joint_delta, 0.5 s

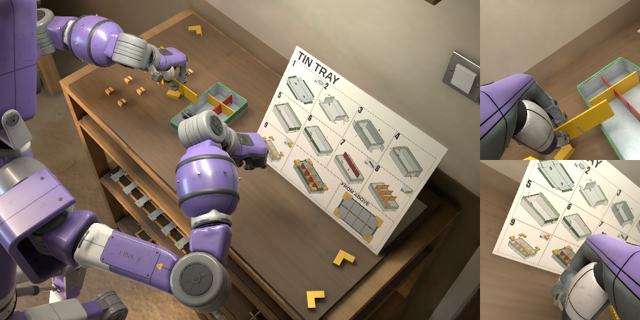R joints 124 72 -74 125 -115 91 -112, 497 -287 148, 0 0 -100, 95 -31 0, 0, tips 21 44 80, 17 48 124, 6 44 74, -10 40 66. L joints 116 31 -76 109 47 -94 77, 572 60 102, 6 1 -100, -99 -11 -6, 0, tips 15 -40 124, 24 -52 125, 7 -53 125, -10 -42 56. Torso joints 328. Base. Camera -17 -835 1184, 40 44 -80, 73 -68 -1

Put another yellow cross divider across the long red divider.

R501500501501501501501500t501500500i500499500m500499500r500500500 L503352479367462487530500t501489496i498506498m499505497r500500500 B500500500
